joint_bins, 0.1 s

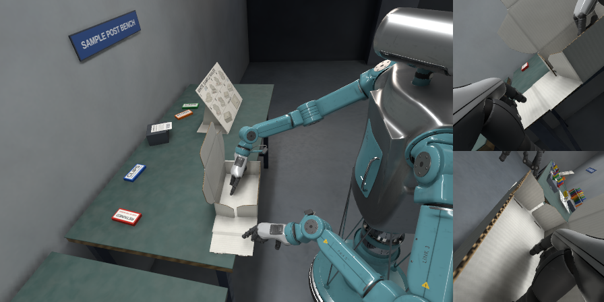R joints 58 10 -53 55 67 -55 -58, 597 -37 814, 21 -3 -98, 18 98 1, 70, tips 15 -12 123, 16 102 125, 6 43 74. L joints 15 52 -46 122 -11 -54 74, 457 229 823, 33 -8 -94, -94 -2 -33, 72, tips 15 12 123, 16 -106 124, 6 -44 75. Torso joints 311. Base. Camera 380 718 1604, 24 -75 -61, -97 -23 -10

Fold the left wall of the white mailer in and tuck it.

128 128 128 128 128 128 128 145 128 128 128 128 128 128 128 128 128 108 128 132 127 90 132 147 191 128 128 128 128 128 128 128 128 128 128 128 128 128
